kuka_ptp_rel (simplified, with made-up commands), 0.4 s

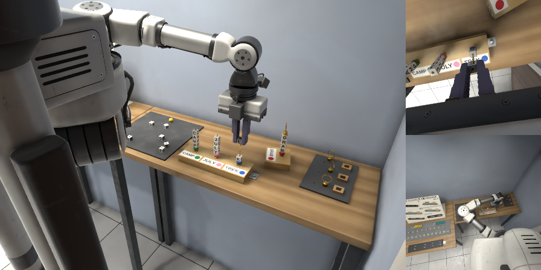R joints -58 104 91 127 79 81 103, 618 -43 911, 0 -1 -100, 15 -99 1, 13. Torso joints 617. Base. Camera 50 -386 1323, 66 54 -52, 63 -77 -1

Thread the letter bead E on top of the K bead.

PTP_REL {A1 0.86, A2 -2.10, A3 4.43, A4 0.35, A5 4.38, A6 -2.29, A7 -0.96}
GRIP(0.1)
